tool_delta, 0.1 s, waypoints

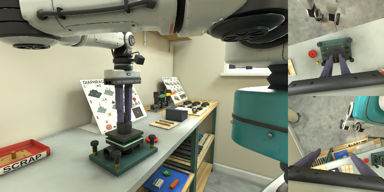R 436 -37 716, 0 100 0, -86 0 -51, 128. L -69 150 537, 0 100 0, -64 0 -76, 24. Base. Camera 1113, 0 13 99, 100 0 0

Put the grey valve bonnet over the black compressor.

R500500500 L500500509500500499491 B500500500
